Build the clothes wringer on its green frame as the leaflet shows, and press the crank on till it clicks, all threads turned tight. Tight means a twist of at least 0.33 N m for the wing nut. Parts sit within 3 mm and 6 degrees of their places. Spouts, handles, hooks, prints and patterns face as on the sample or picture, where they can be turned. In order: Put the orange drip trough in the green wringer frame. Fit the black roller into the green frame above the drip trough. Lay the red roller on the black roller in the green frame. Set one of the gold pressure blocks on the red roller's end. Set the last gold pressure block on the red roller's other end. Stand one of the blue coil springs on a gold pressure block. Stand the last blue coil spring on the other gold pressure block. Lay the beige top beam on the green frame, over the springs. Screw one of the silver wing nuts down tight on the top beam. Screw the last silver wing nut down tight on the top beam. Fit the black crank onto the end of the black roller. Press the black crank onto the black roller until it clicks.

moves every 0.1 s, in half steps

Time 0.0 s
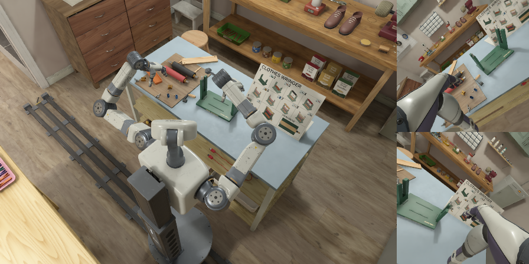C554 R537778511500600500568500573096t515488623i521606624m504606625r487607622l472604602e566755428 L437784546500600500432500427096t515512623i521394624m504394625r487393622l472396602e369792498

hold
B500503498
B500511491
B500522483
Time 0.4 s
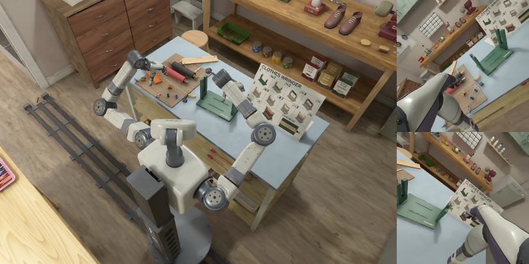C554 R537778511500600500570500572096t515488623i521606624m504606625r487607622l472604602e565755428 L438784548500600500430500428096t515512623i521394624m504394625r487393622l472396602e368792500

B499534474
B498544467
B497553460
B495558455
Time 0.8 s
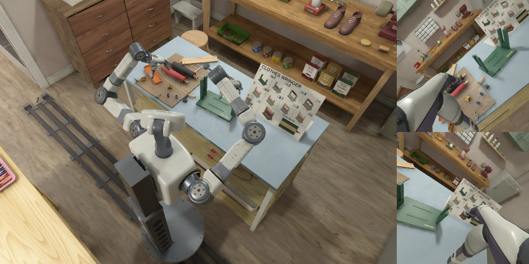C554 R534778516500600500576500564096t515488623i521606624m504606625r487607622l472604602e555755430 L439784563500600500423500436096t515512623i521394624m504394625r487393622l472396602e366792520

B493564451
B490567448
B487567448
B485564449
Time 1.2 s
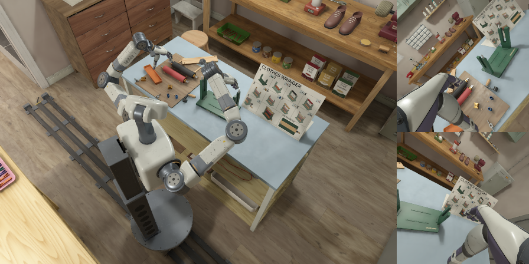C554 R528778521500600500585500552096t515488623i521606624m504606625r487607622l472604602e537755432 L441785582500600500415500448096t515512623i521394624m504394625r487393622l472396602e363792550

B484560452
B483555456
B483548461
B485538468
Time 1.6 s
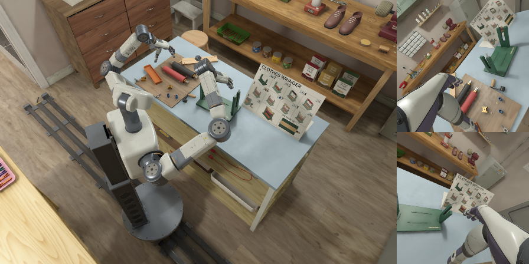C554 R522778523500600500591500541096t515488623i521606624m504606625r487607622l472604602e519755435 L443785594500600500409500459096t515512623i521394624m504394625r487393622l472396602e362792574

B488529475
B492519483
B496509492
hold
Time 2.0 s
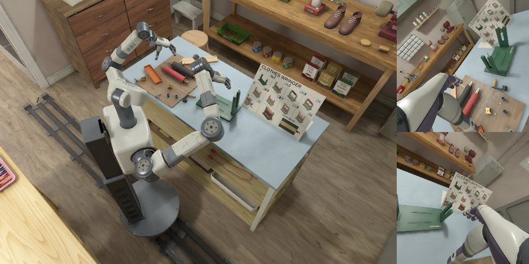C554 R520778523500600500593500537096t515488623i521606624m504606625r487607622l472604602e511755435 L444785598500600500407500463096t515512623i521394624m504394625r487393622l472396602e362792583

hold
hold
hold
hold
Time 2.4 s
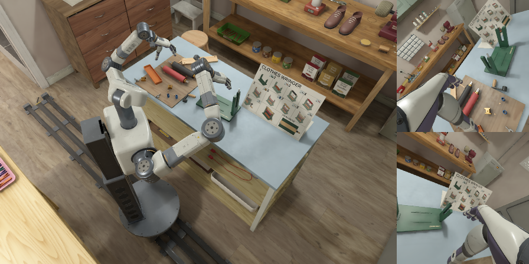C554 R520778523500600500593500537096t515488623i521606624m504606625r487607622l472604602e511755435 L445784597500600500407500463096t515512623i521394624m504394625r487393622l472396602e362792583

R501502487e504490484 L490512509501500498500t500491501i500509501m500509500r500510500l500507504
R503504469500502500500e506476462 L481526516501500496500t500489501i500512501m500512500r500512500l500509505
R507504438500504500500e512464432 L464548531502502494500t500487501i500513501m500512500r500512500l501509504
R507508415500506500500e519474413 L448566544505502493500t500488500i500511500m500512500r500512500l501510504
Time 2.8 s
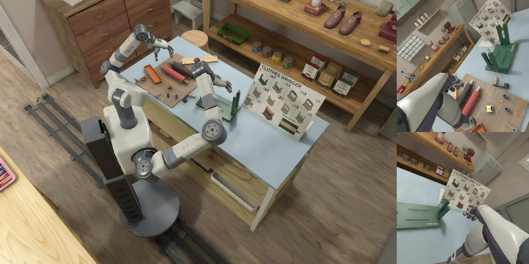C554 R521778515500600500593500536096t515488623i521606624m504606625r487607622l472604602e512752429 L440791601503600501407503464077t515499624i521408626m504406625r488406622l472406607e359797581

R509510390500508500500 L434586558506502490500t500488500i500511500m500512500r500512500l500508503
R510514375500508500500 L428598564507502488500t500488500i500510500m500512500r500512500l500516502
R512514365499508502500 L424604569505502487500t500488500i500511500m500512500r500512500l500512500
R513514363499508502500 L424604569507502488500t500489500i500512500m500512500r500512500l500509499
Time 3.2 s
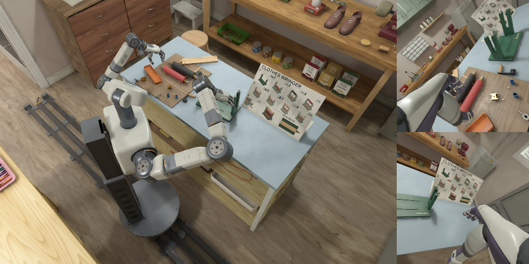C554 R523781491500600500595500531096t515488623i521606624m504606625r487607622l472604602e517752407 L426809614511599505407512465048t515484625i521422626m504422625r488422622l473422609e351816570

R512514365499508502500 L424604569507502488500t500491500i500512500m500512500r500512500l500509499e472570435
R512514365498510499500 L424604569507502488500t500491500i500512500m500512500r500512500l500511500
R510514364498510499500 L425602565507502488500t500490500i500506500m500505500r500505500l500505500
R511512367497508501500 L432598559506500490500t500497500i500505500m500505500r500504500l500505500
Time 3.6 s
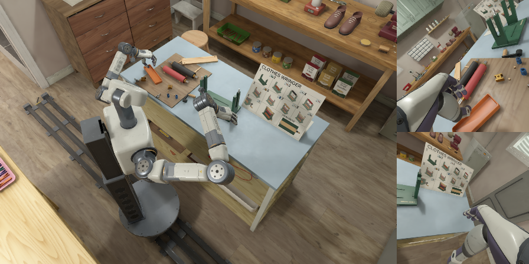C554 R525783469501600501597499525096t515488623i521606624m504606625r487607622l472604602e517756383 L414827626518598508408520467026t515475625i521434626m504434625r488434622l472431609e347829558

R511512380499506502500 L447588548506500491500t500496500r500502500
R510512397499506502500 L459574538504500495500t500497499i500504499
R506508423500506500500 L473560524503502497500t501487497i500507498m500504499
R504506450 L486546514t500498500i500499500m500501500
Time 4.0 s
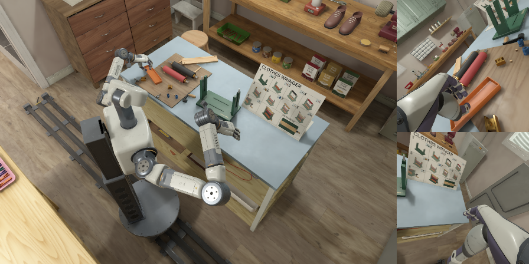C554 R527786447500600501598500521096t515488623i521606624m504606625r487607622l472604602e512762363 L405843633523597511409526468012t516466623i521440625m504438625r488436622l472434609e348834554

R502502477 L496528505i500498501m500499500
Lm500498500
R500500500 Li500499500m500499500
R500500500 Lt500501500
hold
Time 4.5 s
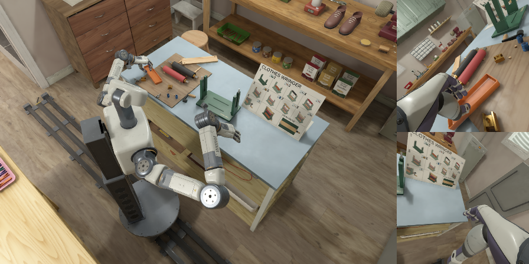C554 R527786445500600500598500521096t515488623i521606624m504606625r487607622l472604602e511763360 L405845634523597511409525468018t515470624i521437625m504436625r488436622l472434609e348836553

hold
L502514501
L503528503502498501500
L503540503
L502542501t500495500i500505500m500505500r500505500l500505500
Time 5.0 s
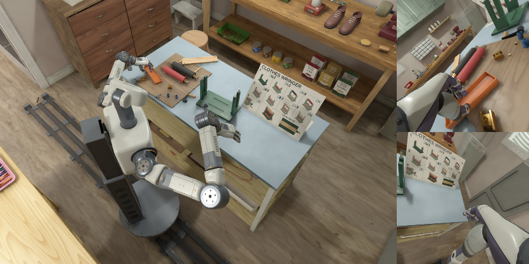C554 R527786445500600500598500521096t515488623i521606624m504606625r487607622l472604602e511763360 L405850634523597512409525468018t515470624i521437625m504436625r488436622l472434609e349837551

L500540500501500498500
L500534500i500505500m500505500r500506500l500505500
L500520500t500496500i500505500m500505500r500506500l500505500
L500508500t500496500i500505500m500505500r500505500l500505500
